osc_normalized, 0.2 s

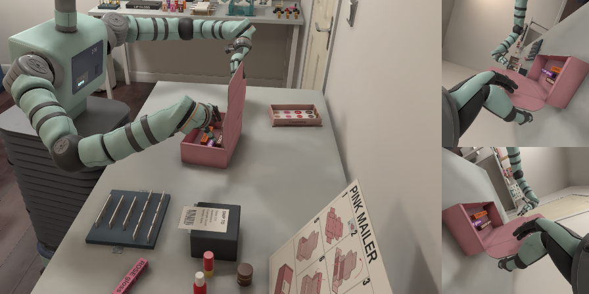R 607 -163 182, 31 38 -87, -18 92 34, 56, tips 13 5 105, 18 73 105, 3 74 105. L 604 180 182, 32 -37 -87, 16 93 -34, 56, tips 12 -5 105, 18 -74 106, 4 -74 105. Base. Camera 848 -1017 726, -21 80 -56, 97 26 1

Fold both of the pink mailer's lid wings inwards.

[0.072, 0.017, -0.002, 0.000, 0.002, 0.042, -0.39, 0.000, 0.000, 0.000, 0.000, 0.000, 0.000, 0.000, 0.000, 0.000, 0.076, -0.015, 0.004, 0.000, 0.000, -0.035, -0.40, 0.000, 0.000, 0.000, 0.000, 0.000, 0.000, 0.000, 0.000, 0.000, 0.000, 0.000, 0.000]
